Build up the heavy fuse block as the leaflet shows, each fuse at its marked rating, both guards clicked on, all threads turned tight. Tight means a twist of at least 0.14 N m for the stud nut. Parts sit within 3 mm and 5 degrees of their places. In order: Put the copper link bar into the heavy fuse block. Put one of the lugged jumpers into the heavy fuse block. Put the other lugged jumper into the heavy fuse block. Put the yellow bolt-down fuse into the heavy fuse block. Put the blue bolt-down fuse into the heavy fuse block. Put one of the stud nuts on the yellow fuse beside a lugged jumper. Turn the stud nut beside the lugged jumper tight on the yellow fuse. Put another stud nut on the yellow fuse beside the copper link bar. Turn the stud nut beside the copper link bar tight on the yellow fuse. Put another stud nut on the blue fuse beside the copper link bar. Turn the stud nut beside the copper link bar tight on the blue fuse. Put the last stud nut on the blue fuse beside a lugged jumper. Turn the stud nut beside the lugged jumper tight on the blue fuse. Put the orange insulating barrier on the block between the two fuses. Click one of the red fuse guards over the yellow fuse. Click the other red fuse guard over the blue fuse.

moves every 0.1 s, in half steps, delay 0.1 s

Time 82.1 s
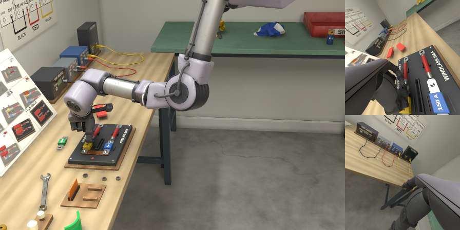C527 R536632702500600500414500550096t515488623i526605624m505606625r484606622l460602603e632567660 L426669536500600498516498401002t515467608i522445609m505455563r488457555l472460551e502605487

L501502501501628499500
L501504501501628499500
L501504501500628497500
L503502500500626497500
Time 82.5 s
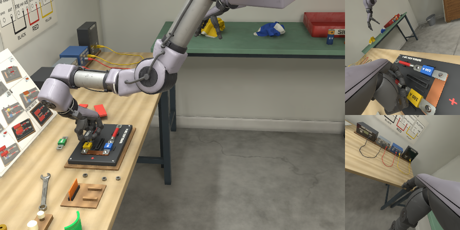C527 R536632702500600500414500550096t515488623i526605624m505606625r484606622l460602603e632567660 L427669536499600500433499426002t515466608i522444609m505455563r488457555l472460551e483599504

L504502501499620499500
L504502501499582499500
L501500501499536499500
L501502501
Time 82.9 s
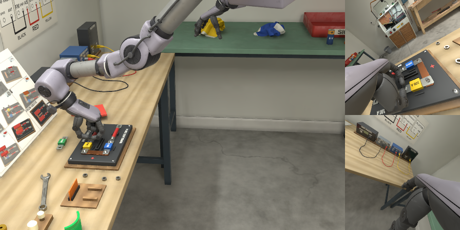C527 R536632702500600500414500550096t515488623i526605624m505606625r484606622l460602603e632567660 L428669536500600500400500494001t515466608i522444610m505455563r488457555l472460551e474590523

hold
Lt501493498i499508496
L501500501t501498499i500503498
L501498501t500501500i500499500
L501498501501496499500
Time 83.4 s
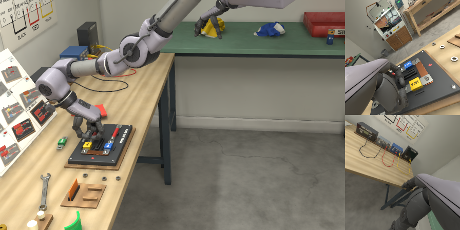C527 R536632702500600500414500550096t515488623i526605624m505606625r484606622l460602603e632567660 L428668536500600499400500498001t515466609i522444610m505455563r488457555l472460551e474589524

L499498501500486500500t500501500i500498500
L497500500500448500500t500502500i500498500
L497502500501408501500t500502500i500496500m500501503r500501503l500501502
L496502496500382500500t500501500m500501507r500503506l501502505
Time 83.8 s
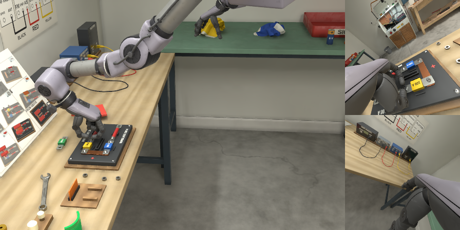C527 R536632703500600500414500550096t515488623i526605624m505606625r484606622l460602603e632566660 L427668537500600500401500483003t515467609i522442610m505455563r488457555l472460551e474591521

L497500497500376500500m500502507r500502507l501502506
L496500499503374500500m500500506r500502506l500501505
L499500499503378500500m500500505r500500505l500500504
L499500496503376500500r500500503
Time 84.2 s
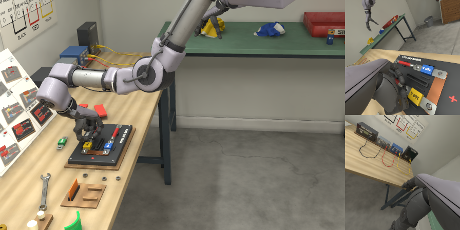C527 R536632702500600500414500550096t515488623i526605624m505606625r484606622l460602603e632566660 L426668536500600498448499414005t515468609i522439610m505457570r489460563l473462557e486600500

L500500497501376501500
L500500497503376503500r500500501
L499500499503374503500
L500498497501374504500
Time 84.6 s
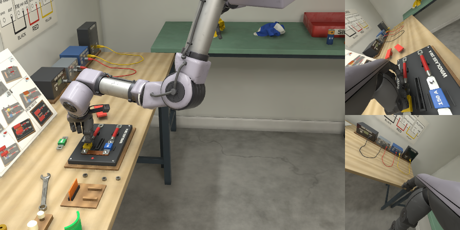C527 R536632702500600500414500550096t515488623i526605624m505606625r484606622l460602603e632566660 L426669536501600499532498405005t515468609i522439610m505457574r489460566l473462559e506606486

L500498497500376503500
L503498497500376503500
L504500499499378501500
L504500499497376503500
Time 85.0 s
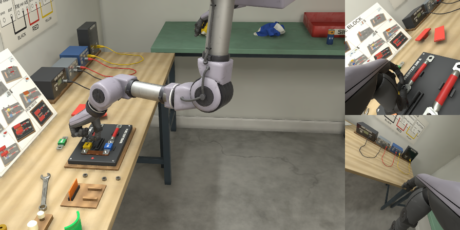C527 R536632702500600500414500550096t515488623i526605624m505606625r484606622l460602603e632567660 L426668535502600501594499465005t515468609i522439610m505457574r489460566l473462559e523611497

L503500500497376503500
L501498501496378501500
L501498501497376500500
L503498503497376500500
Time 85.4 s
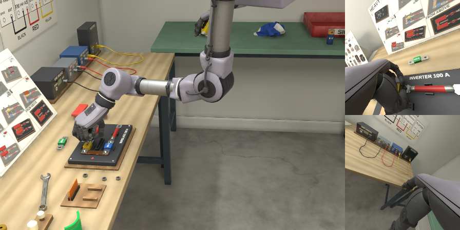C527 R536632702500600500414500550096t515488623i526605624m505606625r484606622l460602603e632567660 L427669534501600501587499549005t515468609i522439610m505457574r489460566l473462559e523611515

L504498501497376500500
L503498503497374500500
L500500503497376500500
L500500503497378497500
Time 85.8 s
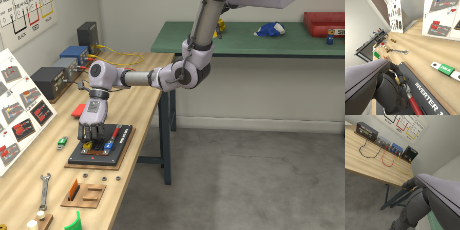C527 R536632702500600500414500550096t515488623i526605624m505606625r484606622l460602603e632567660 L428669535499600502516499599005t515468609i522439610m505457574r489460566l473462559e506605528

L501500501499382496500
L503500500499420496500
hold
L504502499499492499500
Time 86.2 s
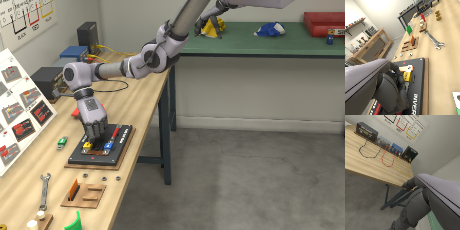C527 R536632702500600500414500550096t515488623i526605624m505606625r484606622l460602603e632567660 L428669536499600500444500583005t515468609i522439610m505457574r489460566l473462559e487596533

L501500501
L499500501500500500500t500499500
L500500500
hold
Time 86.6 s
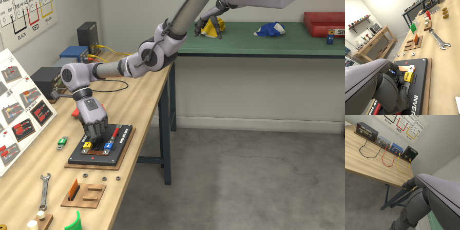C527 R536632702500600500414500550096t515488623i526605624m505606625r484606622l460602603e632567660 L428669536500600500441500581005t515468609i522439610m505457574r489460566l473462559e486595533

Lt500497500i500503500
L500500500500504500500t500495500i499505500
L500502500500508500500t500500499
L501502499500514500500t500501500i499505500
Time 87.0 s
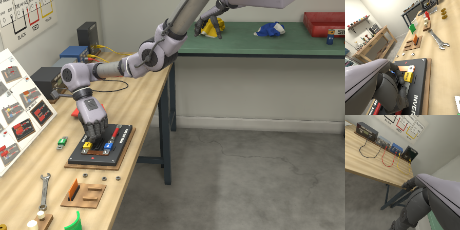C527 R536632702500600500414500550096t515488623i526605624m505606625r484606622l460602603e632567660 L428669536500600500443500582001t515466609i522443610m505457574r489460566l473462559e486595533

L500502497500536500500t501498499i500502499
L500502497500576500500t501495498i500503498m500500498r500500498l500500499
L500502497500608500500t501493498i500503498r500500497l500500498
L503502497500620500500i500504498m500500497
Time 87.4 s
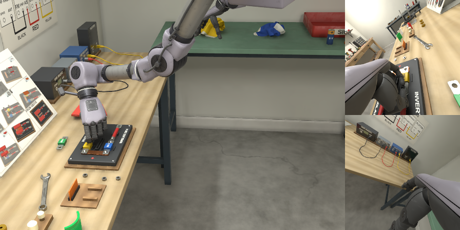C527 R536632702500600500414500550096t515488623i526605624m505606625r484606622l460602603e632567660 L427669535500600500477500597001t515467608i522443610m505457573r489460565l473462559e493599533

L500502497500624500500t501493498i500505498m500500497r500500497l500500498
L500504497500624500500t501493497i500506497l500500498
L499504496499624501500t501492497m500500498r500499498l500500498
L499502496499622501500i499507496m500499498r500499498l500499498
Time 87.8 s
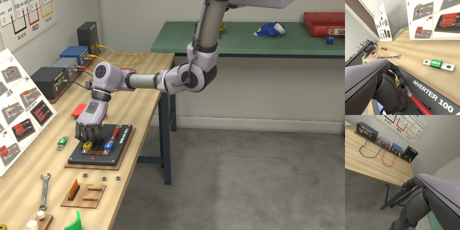C527 R536632702500600500414500550096t515488623i526605624m505606625r484606622l460602603e632567660 L427669535501600500559499581001t515466609i522443610m505457570r489460562l473462556e514608524

L499502496501622501500t502491496m500499498r500499498l500499498
L497502497501624501500t502490496i499508496m500499498
L497502497501624501500
L496502499501622501500t502489495i499509495m500500498r500500498l500500499
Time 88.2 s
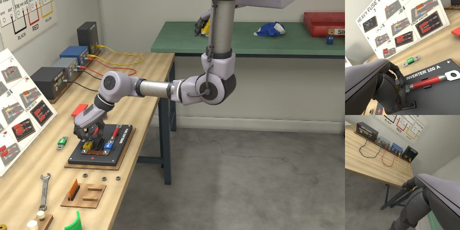C527 R536632702500600500414500550096t515488623i526605624m505606625r484606622l460602603e632566660 L427669535501600500600499507001t515466609i522444609m505456567r488459560l473461554e526611509

L496502499501624501500
L497504500501624501500t502488494i499510494m500500498r500499498l500499498
L496504501500624500500
L496502501501624499500t503487494i499511493m500499498r500499499
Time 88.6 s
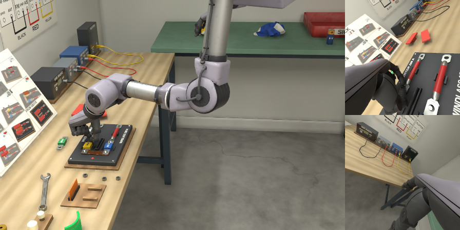C527 R536632702500600500414500550096t515488623i526605624m505606625r484606622l460602603e632566660 L427669536500600499569499428001t514466608i522444609m505456565r488458558l472461552e519610491

L499502501501622499500
L499502501501624499500
L499502501501624499500
L500502503501624499500
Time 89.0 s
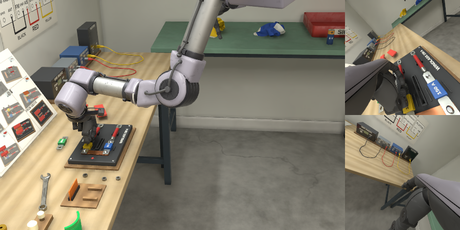C527 R536632702500600500414500550096t515488623i526605624m505606625r484606622l460602603e632567660 L427669536499600499490499401002t515466608i522444609m505455564r488457557l472460552e499605488

L500502503500622497500
L500502503500624497500
L503502503500622497500
L503502503500622497500
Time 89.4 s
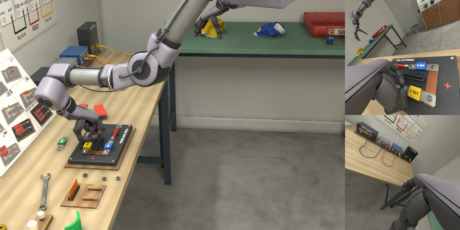C527 R536632702500600500414500550096t515488623i526605624m505606625r484606622l460602603e632567660 L427669536499600500417499444002t515466608i522443609m505455563r488457557l472460552e480597507

L503500503499602499500
L503500503499556499500
hold
hold
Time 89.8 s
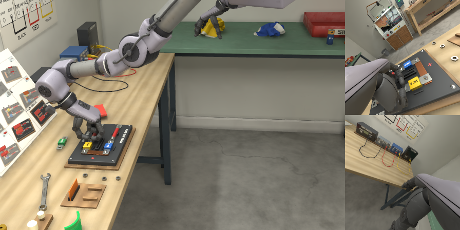C527 R536632702500600500414500550096t515488623i526605624m505606625r484606622l460602603e632567660 L427669536500600500400500497001t515465608i522443609m505455563r488457557l472460552e473589524

L503498503t502490496i499510495m500500499r500500499l500500499
L503494503t501496498i500504498
L501496504500496500500t500500499i500499500m500500501r500500501l500500501
L500498503500484500500t500501500m500500501r500500501l500500501
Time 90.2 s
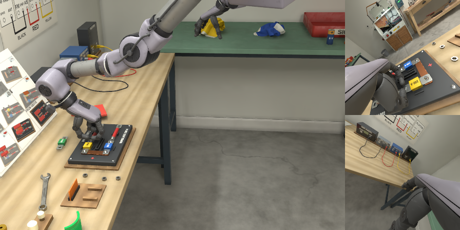C527 R536632702500600500414500550096t515488623i526605624m505606625r484606622l460602603e632567660 L428669536500600500400500497002t515466609i522444609m505455563r488457556l472460551e473589524

L499500501500444500500t500501500i500498500
L497500497500404500500t500502500i500498500
L494500494500380500500i500497500m500501502r500501502l500501502
L494500497501376501500m500501504r500501503l500501503
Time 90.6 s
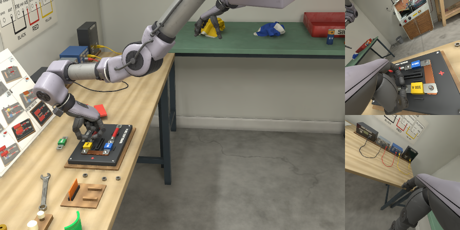C527 R536632702500600500414500550096t515488623i526605624m505606625r484606622l460602603e632566660 L427669537500600499412499452004t515467608i522442609m505455564r488457557l472460552e476593516

L497500500503376500500m500501507r500501505l500501504
L499500499503376500500m500500506r500501505l500501504
L499500496503378500500m500500505r500501505l500501504
L499500496503376503500m500500503
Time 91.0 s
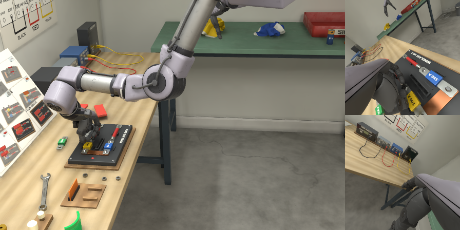C527 R536632702500600500414500550096t515488623i526605624m505606625r484606622l460602603e632566660 L426669536501600498480499402005t515468608i522440609m505456571r489459563l473462557e491602494

L500500497503374503500m500501502r500501502
L500500497503376503500m500500502
L499498499500378503500m500500501
L500498497500376503500
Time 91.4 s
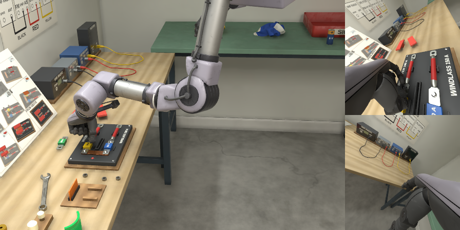C527 R536632702500600500414500550096t515488623i526605624m505606625r484606622l460602603e632566660 L426669535501600500563499422005t515468608i522440609m505456574r489460566l473462559e512608487

L501498499500376503500
L503500497497376503500
L501500499496376501500
L501498501497378503500
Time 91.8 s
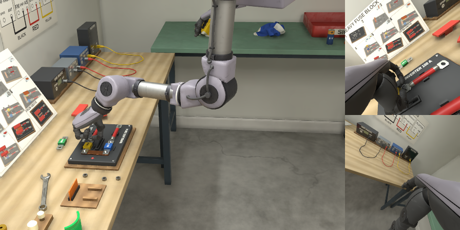C527 R536632702500600500414500550096t515488623i526605624m505606625r484606622l460602603e632567660 L427669535502600501600498499005t515468608i522440609m505456574r489460566l473462559e525611502

L501498501497376503500l500500501
L503498500496376501500
L501498501497374500500
L501498501497374500500
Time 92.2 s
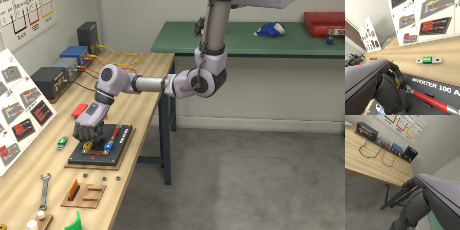C527 R536632702500600500414500550096t515488623i526605624m505606625r484606622l460602603e632567660 L428669535500600501565499576005t515468608i522440609m505456574r489460566l473462560e520610519

L503498503497376500500
L501498501497374500500
L500502503499378499500
L501502501499386496500
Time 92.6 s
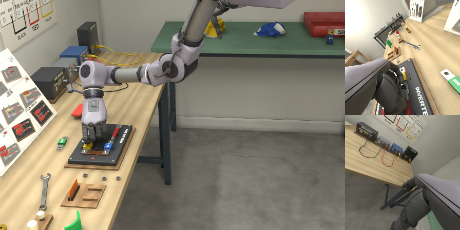C527 R536632702500600500414500550096t515488623i526605624m505606625r484606622l460602603e632567660 L428669535499600501482499598005t515468608i522440609m505456574r489460566l473462560e500603531

L503500500499426496500i500499501
L503500500500468497500
hold
Li500499501
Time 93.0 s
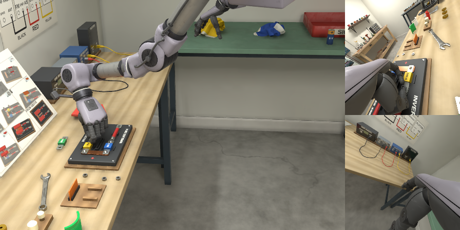C527 R536632702500600500414500550096t515488623i526605624m505606625r484606622l460602603e632567660 L428669535500600500441500581005t515468608i522440609m505456574r489460566l473462560e486595533

Lt500498501i500501501
L500502500500502500500t500495501i499504501
L500502500500506500500
L501502501500512500500t501500500i500505500
L501504499500524500500t501500499i500501499
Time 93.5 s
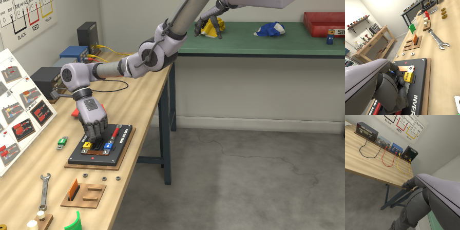C527 R536632702500600500414500550096t515488623i526605624m505606625r484606622l460602603e632567660 L428669536500600500443500582001t515466609i522443610m505456574r489460566l473462560e486595533

L500504497500560500500t501496497i500504497m500500499r500500499l500500499
L500504497500596500500m500500497r500499498l500500498
L503504497500616500500l500500497
L501502496500624500500m500500497r500499498
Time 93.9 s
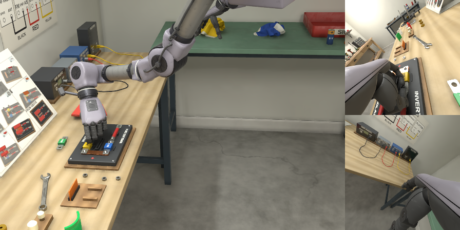C527 R536632702500600500414500550096t515488623i526605624m505606625r484606622l460602603e632567660 L427669535500600501478499597001t515466608i522443609m505456573r489460565l473462559e495600532

L500502497499624501500r500500498l500500498
L499502496499626501500
L499502496499626501500
L499502496499624501500
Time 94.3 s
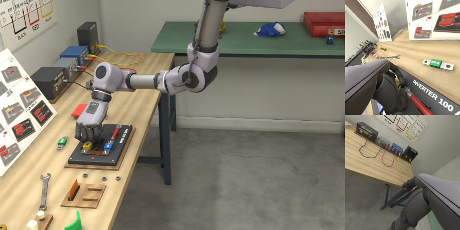C527 R536632702500600500414500550096t515488623i526605624m505606625r484606622l460602603e632567660 L427669535501600501561499580001t515466608i522443609m505456570r489459562l473462556e516609523

L497502497500624503500
L497502497501622501500
L497502497501622501500
L496502499501626501500
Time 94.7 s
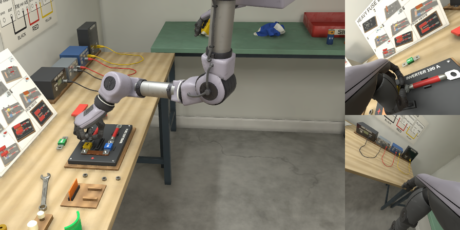C527 R536632702500600500414500550096t515488623i526605624m505606625r484606622l460602603e632566660 L427669535501600500600499506002t515467608i522444609m505456570r489459562l473462556e526611507

L497502500501624501500
L496502501500626500500
L499502501500622500500
L499502501501622499500
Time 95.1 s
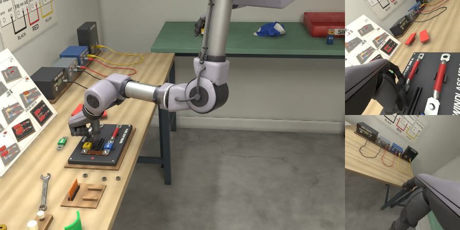C527 R536632702500600500414500550096t515488623i526605624m505606625r484606622l460602603e632567660 L426669536500600499568499426002t516467608i522444608m505456570r489459562l473462556e516609489

L500502503501622499500
L500502503501626499500
L500502503501624499500
L503502503501624499500
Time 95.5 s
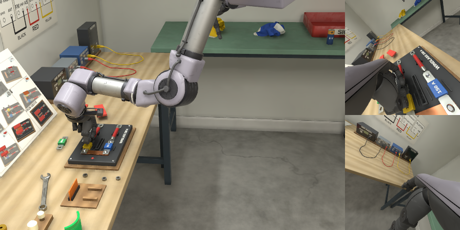C527 R536632702500600500414500550096t515488623i526605624m505606625r484606622l460602603e632567660 L427669536499600499488498401002t516466607i522443609m505456570r489459562l473462556e496604490

L503502503501624499500
L504502501500626497500t499496500m500500499
L504502501499622499500
L504502501499616499500
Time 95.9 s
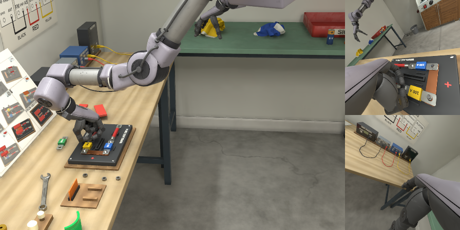C527 R536632702500600500414500550096t515488623i526605624m505606625r484606622l460602603e632567660 L427670536499600500416499445001t515466607i522443609m505456570r489459562l473462556e478595511

L504500501499578499500
L504500501499534499500
hold
hold
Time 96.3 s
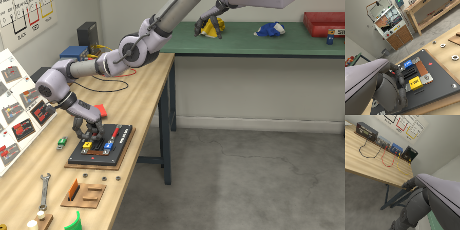C527 R536632702500600500414500550096t515488623i526605624m505606625r484606622l460602603e632567660 L427669536500600501400500497001t514465608i522443609m505456569r489459562l473462556e473589524

L500500500t501497499
L500498500t500499500i500501500
L500496500500496500500t500501500i500499500
L500498500500484500500
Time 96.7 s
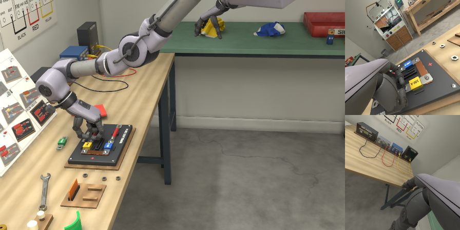C527 R536632702500600500414500550096t515488623i526605624m505606625r484606622l460602603e632567660 L428669536500600500400500498001t514465608i522443609m505456569r489459562l473462556e473589525

L499500499500444500500t500502500i500498500
L497502500500404500500i500497500m500500502r500500502l500500501
L496500496500382500500t501501500m500500503l500500502
L496500499500378500500t501501500m500500504r500501503l500500503
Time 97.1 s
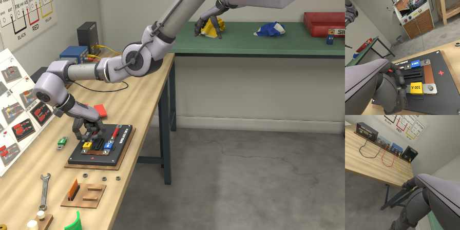C527 R536632702500600500414500550096t515488623i526605624m505606625r484606622l460602603e632566660 L427669537500600499412499453004t514467608i522441609m505456570r489459563l473462557e476593516

L497500500503374500500
L499500499503376500500m500500502r500500502
L499500496503378500500
L497500497503378503500
